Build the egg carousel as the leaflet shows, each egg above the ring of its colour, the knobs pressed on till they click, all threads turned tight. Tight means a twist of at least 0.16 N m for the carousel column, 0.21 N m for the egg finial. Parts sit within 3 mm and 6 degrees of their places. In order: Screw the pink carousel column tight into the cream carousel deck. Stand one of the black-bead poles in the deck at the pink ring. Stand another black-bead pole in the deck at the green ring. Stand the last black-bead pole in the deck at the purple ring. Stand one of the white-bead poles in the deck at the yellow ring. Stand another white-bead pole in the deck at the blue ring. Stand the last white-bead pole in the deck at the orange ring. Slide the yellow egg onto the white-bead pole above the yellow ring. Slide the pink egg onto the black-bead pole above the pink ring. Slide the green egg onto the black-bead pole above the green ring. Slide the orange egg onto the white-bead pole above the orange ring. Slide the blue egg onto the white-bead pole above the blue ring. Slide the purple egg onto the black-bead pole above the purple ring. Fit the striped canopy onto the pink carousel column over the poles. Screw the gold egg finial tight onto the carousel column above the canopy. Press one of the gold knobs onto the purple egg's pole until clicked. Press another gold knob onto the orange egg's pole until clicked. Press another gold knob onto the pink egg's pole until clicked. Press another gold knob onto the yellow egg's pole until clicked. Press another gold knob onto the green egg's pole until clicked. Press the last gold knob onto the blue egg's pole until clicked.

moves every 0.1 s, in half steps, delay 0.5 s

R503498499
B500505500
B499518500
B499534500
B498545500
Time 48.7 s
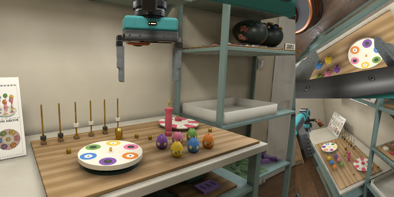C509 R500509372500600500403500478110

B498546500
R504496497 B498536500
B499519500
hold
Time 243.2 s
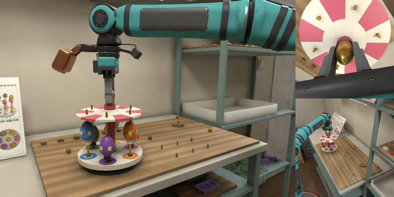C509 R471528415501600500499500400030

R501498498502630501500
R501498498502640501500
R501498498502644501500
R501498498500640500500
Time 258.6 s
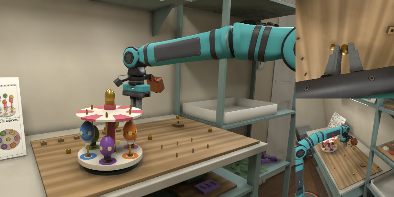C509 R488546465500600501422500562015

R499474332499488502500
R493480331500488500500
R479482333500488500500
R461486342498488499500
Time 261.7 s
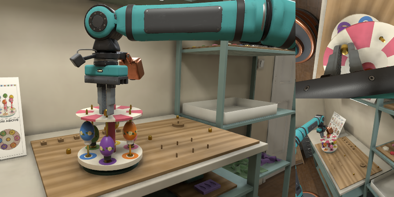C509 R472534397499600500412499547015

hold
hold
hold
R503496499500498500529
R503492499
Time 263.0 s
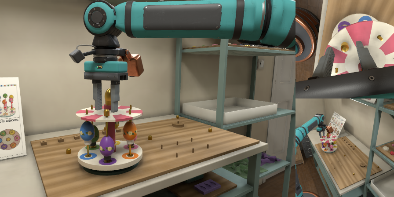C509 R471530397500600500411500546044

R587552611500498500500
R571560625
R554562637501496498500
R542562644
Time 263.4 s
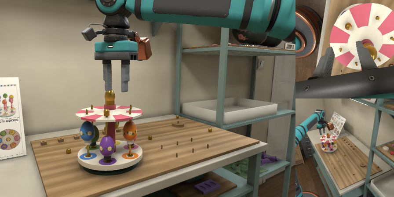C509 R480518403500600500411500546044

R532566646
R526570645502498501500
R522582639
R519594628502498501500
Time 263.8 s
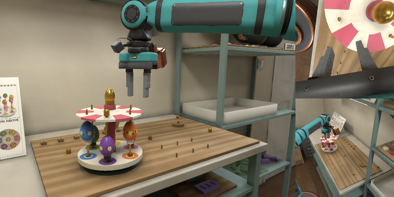C509 R493526421499600499411500545044

R516608606
R512616582503498499500
R508606551
R504584527
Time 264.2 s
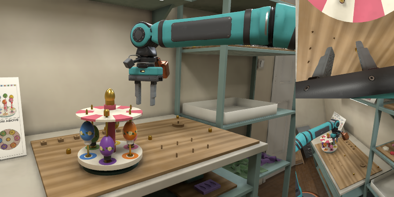C509 R498537444500600499410500544044

R504548511
R503522504
hold
hold
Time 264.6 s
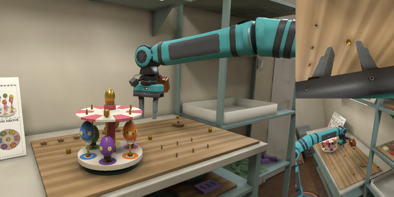C509 R500556462500600499409501542044

hold
hold
R506508505
R510520512500500500486
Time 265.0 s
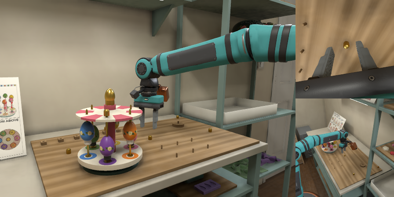C509 R500563463500600500409500542044

R512542520
R512558520
R509560513
R505550507
R504530502
hold
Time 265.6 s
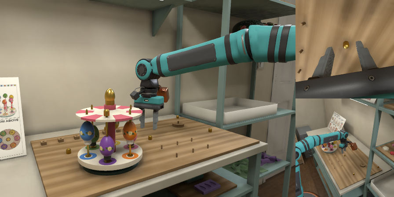C509 R501564464500600500409500542044

hold
R503498499502500501470
hold
hold
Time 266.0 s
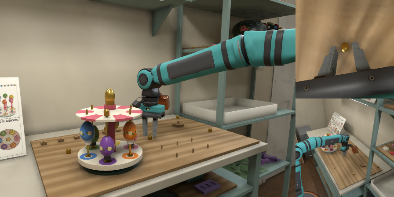C509 R502574467500600500409501542030

hold
hold
hold
R502478496
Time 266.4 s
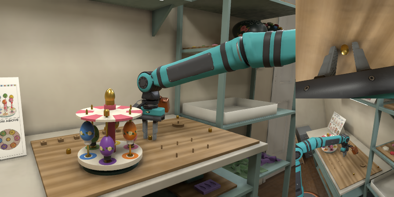C509 R502576467500600500409500542028

R502456496
R501420494
R501392489
R496368480
R493356465
R488356447
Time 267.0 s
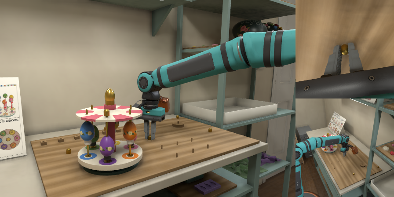C509 R502575467500600500409500542015

R483362427498498499500
R479382404
R472404385
R468430368497498501500
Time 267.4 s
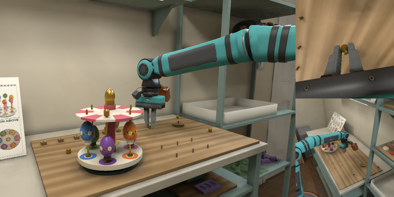C509 R502561466500600501409500542015

R466452358499496502500
R465470351
R464480350497496501500
R464486352
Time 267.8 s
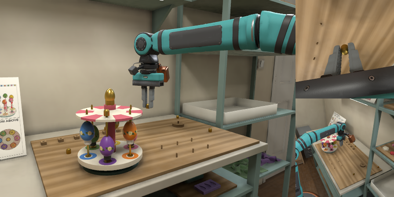C509 R499538456500600501409500542015

R466494362497496501500
R474506391
R483516422
R492516458
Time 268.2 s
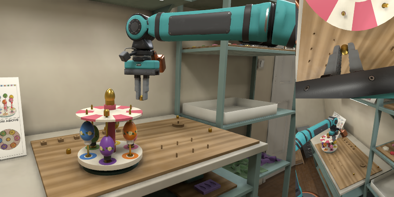C509 R493529434500600501409500541015

hold
hold
R502498496
hold
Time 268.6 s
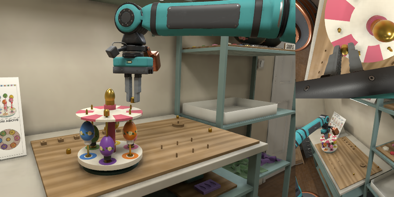C509 R487528411500600500408500539015

hold
R503498499
R503500499
R503504499
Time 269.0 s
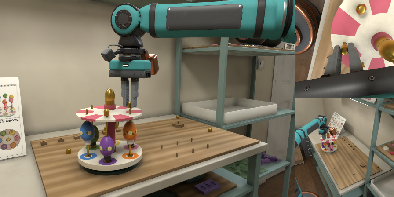C509 R487530407500600499408500539015

R503506499
R503510499
R503510499
R503512499
R502512496
R502512496
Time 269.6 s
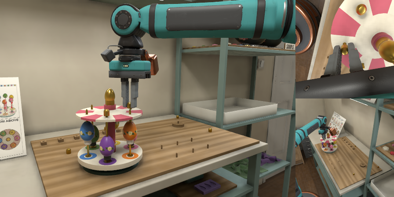C509 R487531407500600499408500539015

R504512497
R503512499
R503518499
R501522498
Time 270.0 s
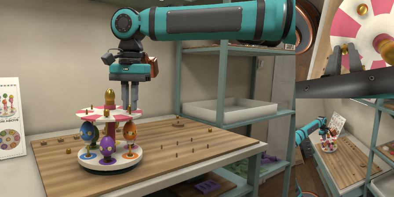C509 R487533407500600499408500539015

R501526498
R501496498500500500500
hold
hold
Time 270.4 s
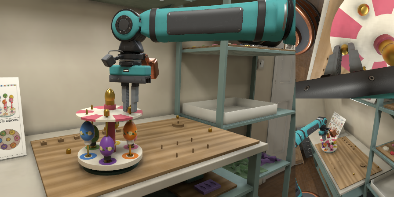C509 R487534407499600500408500539015

hold
hold
hold
R503496499500500500529
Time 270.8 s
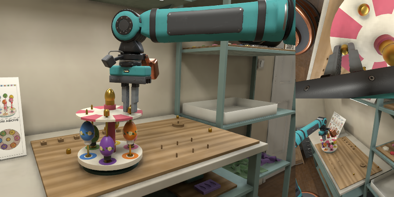C509 R486534407500600500408500539015

R503492499
R503476499
R507462504
R524456519
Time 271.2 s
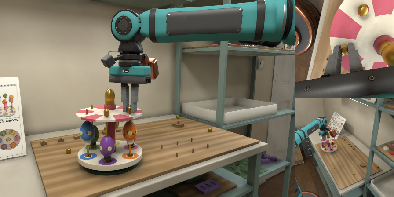C509 R487534407500600500408500539015

R545462540
R571486567500498500500
R591512586
R603534599
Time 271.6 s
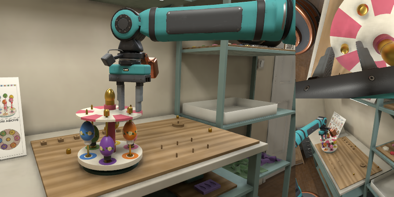C509 R487531407500600500408500539044

R607542603501498498500
R609546604
R609546604503496499500
R609548604
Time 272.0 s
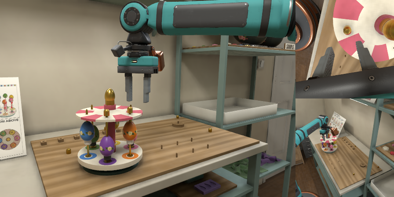C509 R494528414500600499408500538044

R611548605
R608548606503498499500
R611546605
R609548604501496498500
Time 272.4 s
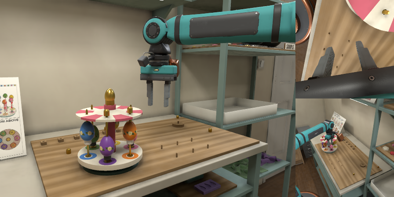C509 R510535431500600499407500537044

R611548605
R608548606
R610548607503498499500
R608548606
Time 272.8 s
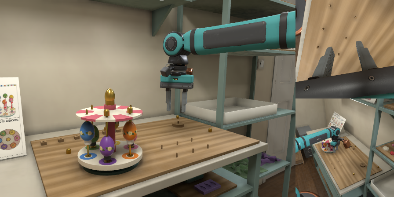C509 R527543448500600499407500536044

R609548604503498499500
R605546602
R597542596501496498500
R581536579
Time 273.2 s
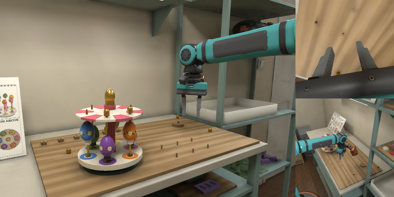C509 R546551467500600499406500534044

R561526557
R537514534
R517506515503500499500
hold
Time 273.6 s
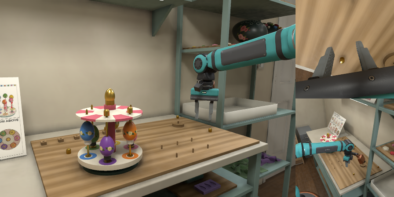C509 R561558482500600499406500533044

hold
hold
R505508507
R506520514500500500486
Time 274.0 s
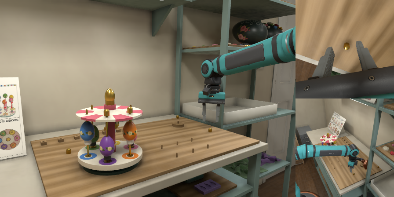C509 R570563491500600499405500532044

R509542522
R509560527
R510566521
R509560513489502508470
R507544504
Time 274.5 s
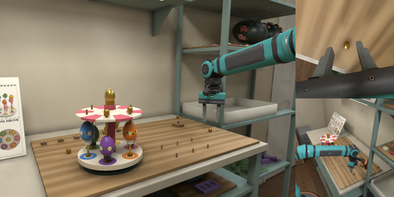C509 R571563492501600501405501532043

hold
hold
hold
hold
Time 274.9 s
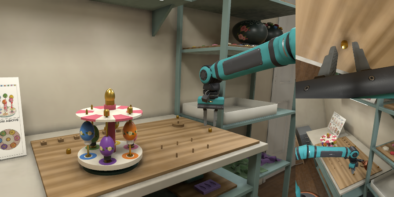C509 R571570495505600507405502530030

R504526502483508512530
hold
hold
R505512498
R504502496481506515500
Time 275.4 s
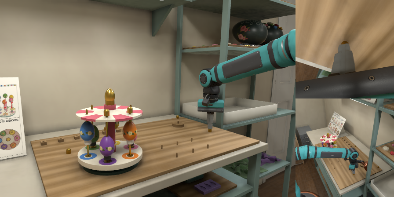C509 R571572495505600508404503529000

R504488497480506517500
R502468492479504519500
R502446487477502520500
R501436480476500517514
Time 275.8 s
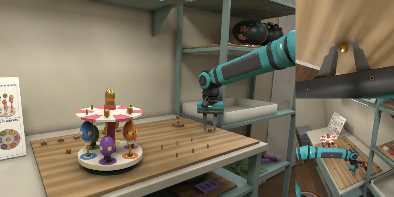C509 R571574496506599509405503530030

R499436475475498514500
R501450476481498511500
hold
hold
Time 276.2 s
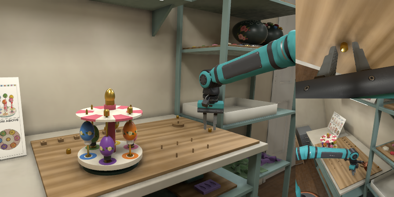C509 R571572495503600505404501529030

hold
hold
hold
hold
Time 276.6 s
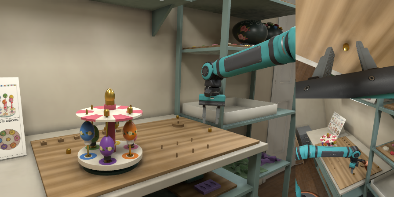C509 R570565492497600494403499525044

hold
R504504509
R507518517502504501486
R509540527
R511560532
R509566527
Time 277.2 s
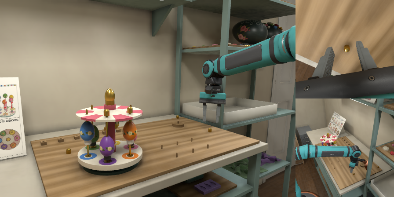C509 R570563491496600491403498524044

R505554512496506504470
R503532499496506504500
hold
hold
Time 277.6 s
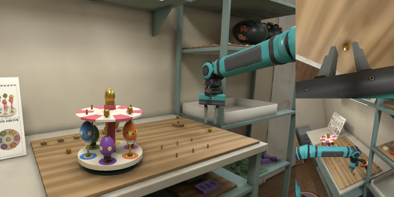C509 R571568494498600494403499524030

hold
hold
R500498500500500500500
hold
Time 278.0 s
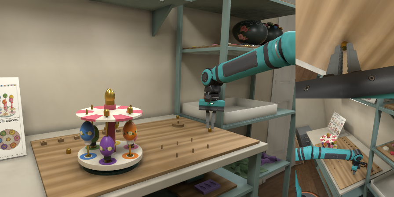C509 R571572496497600492403499524000

hold
hold
R502500496
R501496498500500500500
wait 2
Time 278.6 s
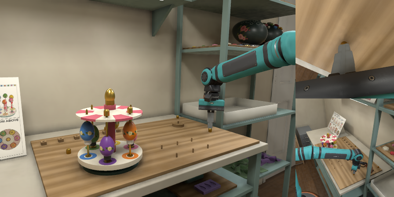C509 R571572496498600492403500524000

hold
hold
R501498498500500500530
hold
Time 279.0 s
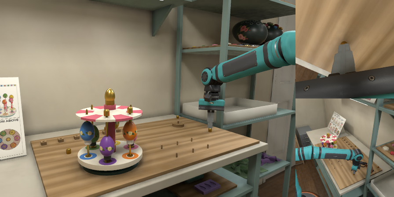C509 R572572496498600492403500524000

hold
hold
R502494496
R501490494501500503500
R502478487503490504500
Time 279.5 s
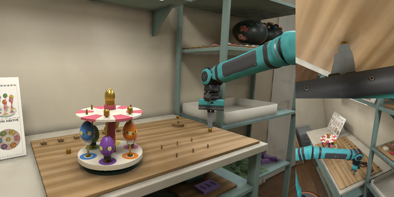C509 R571572496498600492403500524006

R504462479508468502500
R505450473511450501514
R505452473512446499500
R502464479509456500500
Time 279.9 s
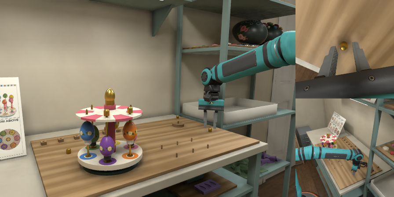C509 R571572496498600492403500524030

R502480487506474501500
hold
hold
hold
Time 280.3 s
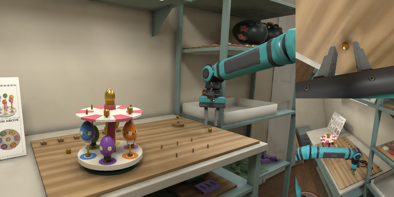C509 R572566493498600495400498507044

hold
hold
R499508506
R499520515500500500486
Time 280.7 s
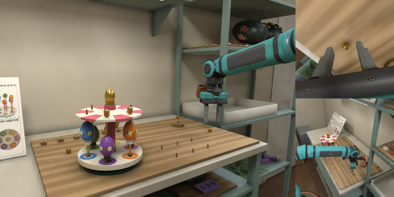C509 R572563491498600499400498491044

R499544524
R499558524
R500562518
R500552509
R501530503
R501514498
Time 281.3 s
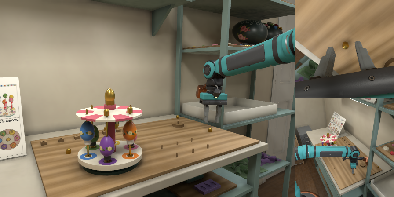C509 R572565493498600499400498491031

hold
R501498498500500500470
R501498498
hold
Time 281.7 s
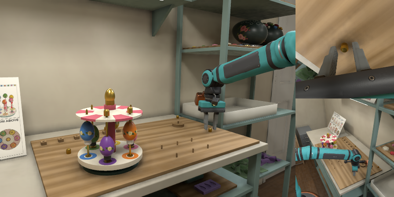C509 R572575496498600498400498491030

hold
hold
hold
R495482493501500498500
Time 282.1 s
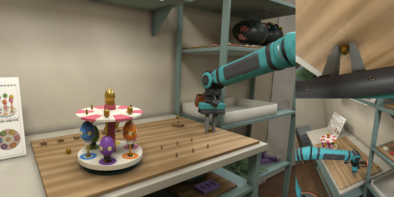C509 R572575496498600498400498491015

R485466486502498496500
R458448463
R429440440
R406436419501496498500
R391436409
R387438405500496500500
R383438403499496502500
